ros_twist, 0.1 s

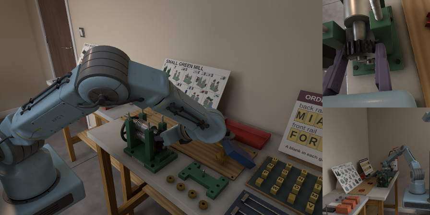R 459 -236 973, -1 86 -51, 100 0 -1, 42. Base. Camera 0 -670 1369, 64 64 -42, 71 -71 -1

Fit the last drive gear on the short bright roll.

twist: {linear: {x: -0.006, y: 0.004, z: -0.001}, angular: {x: 0.00, y: 0.00, z: 0.00}}
gripper: {position: 0.057}
cmd_vel: {linear: {x: 0.000, y: 0.000}, angular: {z: 0.00}}
